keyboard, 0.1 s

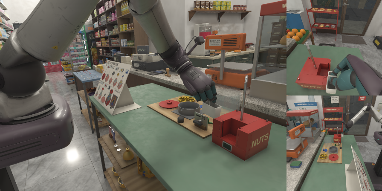R 223 210 545, 48 86 20, 25 8 -96, 0, tips 14 39 124, 17 52 126, 6 45 63, -10 43 56, -22 42 51. Base. Camera 391, -2 31 95, 100 7 0

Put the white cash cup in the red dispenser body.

> d18 f2 s5
